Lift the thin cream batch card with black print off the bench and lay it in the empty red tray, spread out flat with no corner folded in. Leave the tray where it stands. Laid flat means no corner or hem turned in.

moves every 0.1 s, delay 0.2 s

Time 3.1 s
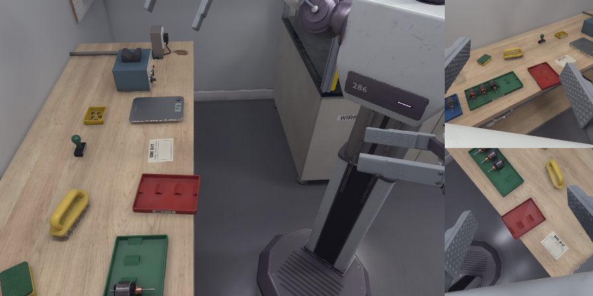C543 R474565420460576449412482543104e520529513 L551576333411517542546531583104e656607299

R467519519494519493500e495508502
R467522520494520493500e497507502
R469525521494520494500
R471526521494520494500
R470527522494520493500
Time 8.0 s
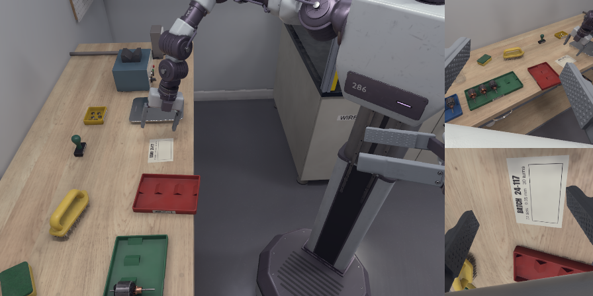C543 R445684473469595492592532522098e499571510 L551576333411517542546531583104e656607299

R486516488500500501484
R486517488
R487518488500500500487
R489520490
R491521492
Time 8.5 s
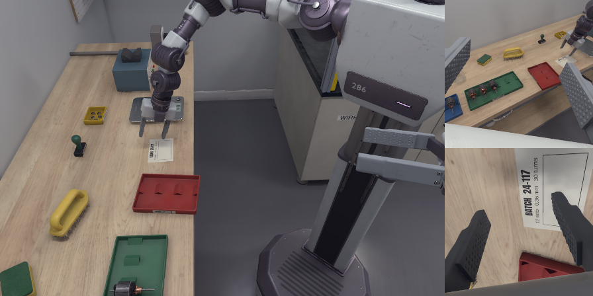C543 R439692468468595492592532522066e495580504 L551576333411517542546531583104e656607298

R496519496
R499515498
R502509500
R502505501
hold
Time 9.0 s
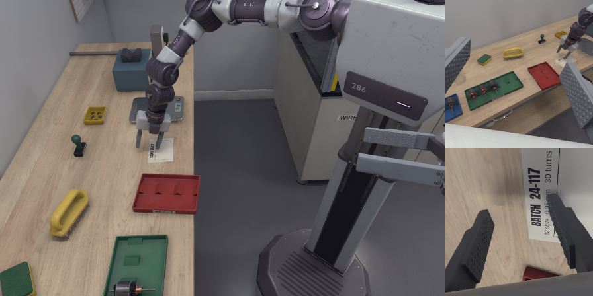C543 R434702465469595492592532522060e492589498 L551576333411517542546531583104e657607298

hold
hold
R501501500
hold
R503501500
R507501501
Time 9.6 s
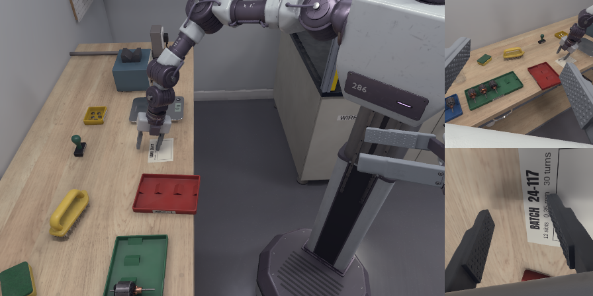C543 R434703465469595492592532522060e491590497 L551576333411517542546531583104e657607299

R514501501500501500500
R523501502
R529501503500502500500
R533501503
R534501503
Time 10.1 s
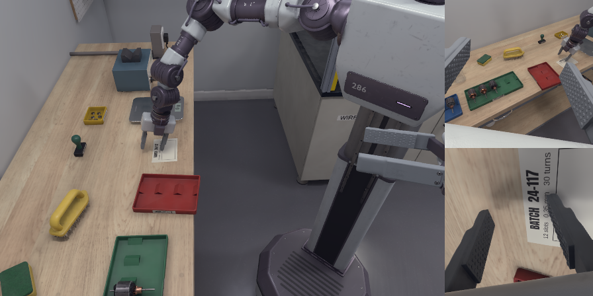C543 R439703465469595493592532521059e492588499 L551576333411517542546531583104e656607299

R534501503500501500500
R533501503
R532501502500501500500
R528501502
R521501502
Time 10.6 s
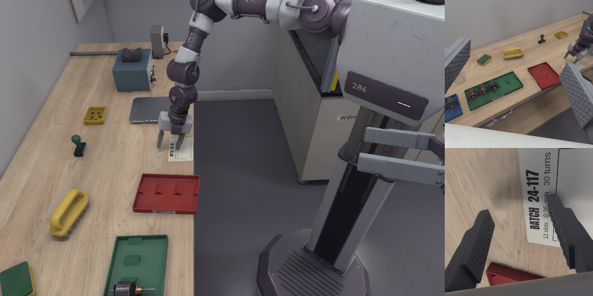C543 R454703466469595493593532520059e495584503 L551576333411517542546531583104e656607299

R514498502
R507494501
R509488501498500503500
R518483501496501507500
R530484501494501511500
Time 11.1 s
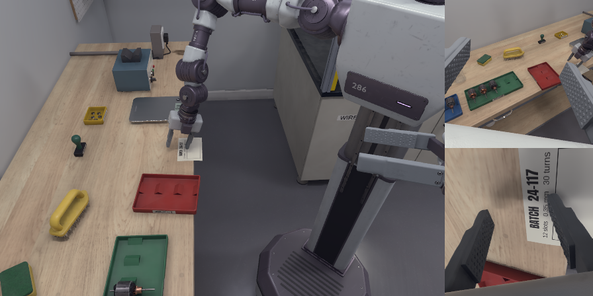C543 R461702467469595494593532519060e496582505 L551576333411517542546531583104e656607298

R534488501493501513500
R535492502493501514500
R533496502493501514500
R531498502493501513500
R527501503493501513500
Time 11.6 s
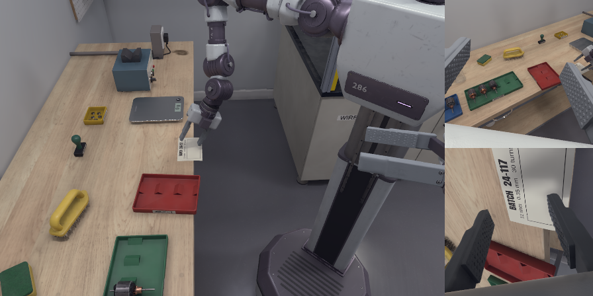C543 R475696467452586485585550514060e498577509 L551575333411517542546531583104e657607299

R521514505492501515500
R515528504492501516500
R510531503493501515500
R506524501495501511500e524549497
R503513501e517525501
